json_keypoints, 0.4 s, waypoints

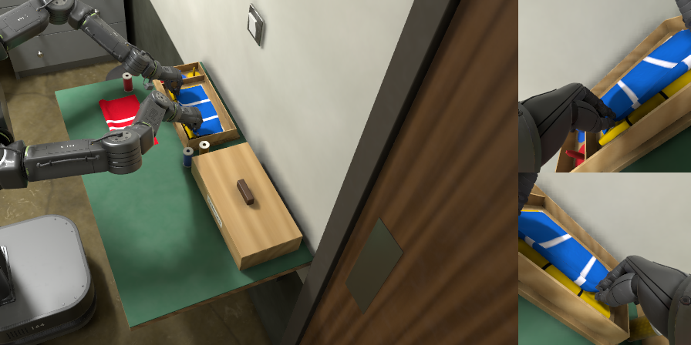R 660 -22 39, 21 1 -98, 98 1 21, 0, tips 12 32 105, 19 41 105, 5 41 105, -9 36 47, -18 35 43. L 661 156 39, 21 0 -98, -98 -1 -21, 0, tips 13 -31 106, 22 -39 105, 4 -39 105, -9 -36 47, -18 -35 42. Base. Camera 229 -1163 1335, 33 53 -78, 91 -41 11
{"right": {"points": [634.8, -23.3, 156.5, 650.3, -22.6, 37.1, 669.8, -22.4, 41.3], "thumb": [12.4, 31.6, 105.1], "index": [18.7, 40.7, 105.1], "middle": [4.8, 41.4, 105.2], "ring": [-8.8, 35.5, 47.2], "little": [-18.1, 35.1, 42.7]}, "left": {"points": [636.2, 155.5, 156.4, 651.6, 155.7, 37.0, 671.1, 155.8, 41.1], "thumb": [13.1, -31.4, 105.5], "index": [21.8, -39.1, 104.6], "middle": [3.7, -38.7, 104.8], "ring": [-8.5, -36.2, 46.6], "little": [-18.3, -35.0, 42.3]}, "base": [0.0, 0.0, 0.000]}

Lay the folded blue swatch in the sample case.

{"right": {"points": [637.0, -23.0, 174.6, 638.8, -22.8, 52.8, 680.3, -22.3, 60.7], "thumb": [12.6, 17.8, 104.1], "index": [20.7, 60.1, 106.0], "middle": [5.3, 57.4, 105.0], "ring": [-8.8, 34.4, 53.9], "little": [-17.6, 33.4, 48.5]}, "left": {"points": [637.1, 155.6, 174.7, 639.2, 155.7, 52.9, 680.7, 156.0, 60.9], "thumb": [12.7, -17.6, 104.4], "index": [21.4, -57.6, 106.2], "middle": [5.5, -60.6, 105.7], "ring": [-8.5, -34.1, 53.8], "little": [-17.9, -33.0, 47.8]}, "base": [-0.1, -0.2, 0.000]}
